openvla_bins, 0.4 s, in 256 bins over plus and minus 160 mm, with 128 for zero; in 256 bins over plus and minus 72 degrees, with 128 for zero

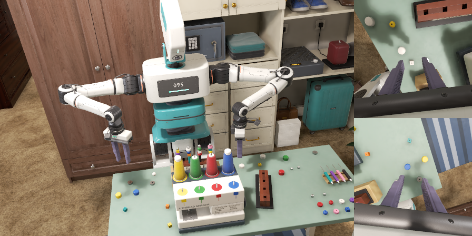R -259 200 1666, 9 84 53, -91 -15 39, 44. L 325 177 1784, 9 84 53, -16 54 -83, 46. Base. Camera 1270, -9 -84 -54

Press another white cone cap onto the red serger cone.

128 128 128 128 128 128 88 146 164 183 128 128 128 91 128 128 128
